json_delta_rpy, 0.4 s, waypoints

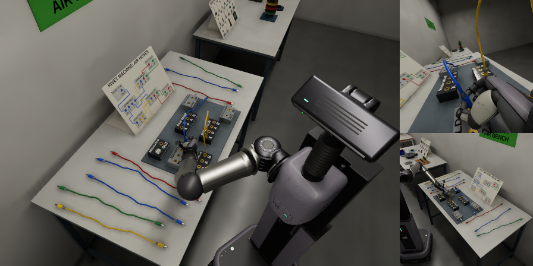R 135 -568 69, 6 -88 -47, -100 -6 -2, 2, tips 13 28 90, 16 47 90, 6 38 52, -8 36 47. Base. Camera 606 153 1118, -40 -51 -76, -81 58 4

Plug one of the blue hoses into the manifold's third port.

{"arm": {"position": {"x": 5.1, "y": 3.7, "z": -2.0}, "rotation": {"roll": 0.1, "pitch": 0.0, "yaw": 0.0}, "grip": 0.00, "thumb": {"thumb_x": 3.2, "thumb_y": 21.1, "thumb_z": -12.1}, "index": {"index_x": 4.1, "index_y": -18.1, "index_z": -13.6}, "middle": {"middle_x": 0.0, "middle_y": 0.0, "middle_z": 0.1}, "ring": {"ring_x": -0.1, "ring_y": 0.4, "ring_z": -0.3}}, "base": {"forward": 0.0, "left": 0.4, "turn_left": 0.0}}
